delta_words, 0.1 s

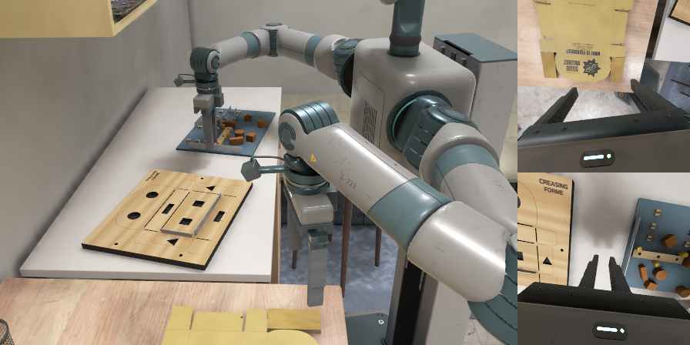R -166 680 1383, 0 100 0, 24 0 97, 26. L 63 554 633, 0 100 0, -16 0 99, 128. Base. Camera 761, -1 50 87, 100 3 0

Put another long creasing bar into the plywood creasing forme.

R right 8 down 5 away 50 tipaway 0 L right 0 B500500500
